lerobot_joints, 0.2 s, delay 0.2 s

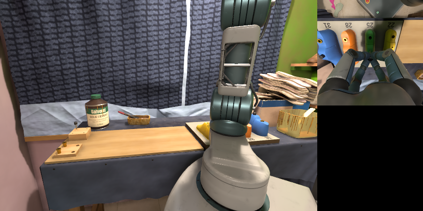R joints 78 7 -26 133 -6 70 -75, 130 -370 146, 4 -3 -100, 100 -7 4, 8, tips 0 -13 157, 14 0 157, 0 13 158, -13 0 157. Torso joints 447. Base. Camera 55 339 324, 51 -82 -25, -85 -53 1
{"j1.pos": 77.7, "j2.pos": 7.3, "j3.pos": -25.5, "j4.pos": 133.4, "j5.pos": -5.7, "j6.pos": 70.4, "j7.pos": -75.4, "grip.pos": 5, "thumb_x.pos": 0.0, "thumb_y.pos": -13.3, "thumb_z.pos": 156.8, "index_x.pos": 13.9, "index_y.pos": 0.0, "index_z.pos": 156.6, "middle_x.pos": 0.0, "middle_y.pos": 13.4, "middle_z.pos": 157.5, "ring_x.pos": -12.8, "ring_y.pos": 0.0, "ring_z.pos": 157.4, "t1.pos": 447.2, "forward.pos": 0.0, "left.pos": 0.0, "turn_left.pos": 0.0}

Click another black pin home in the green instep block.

{"j1.pos": 77.7, "j2.pos": 7.2, "j3.pos": -25.0, "j4.pos": 135.1, "j5.pos": -5.1, "j6.pos": 68.1, "j7.pos": -76.0, "grip.pos": 0, "thumb_x.pos": 0.0, "thumb_y.pos": 0.0, "thumb_z.pos": 149.6, "index_x.pos": -7.3, "index_y.pos": 0.0, "index_z.pos": 143.5, "middle_x.pos": -2.0, "middle_y.pos": -10.7, "middle_z.pos": 142.5, "ring_x.pos": 10.4, "ring_y.pos": 0.0, "ring_z.pos": 143.2, "t1.pos": 447.2, "forward.pos": 0.2, "left.pos": 0.0, "turn_left.pos": 0.0}
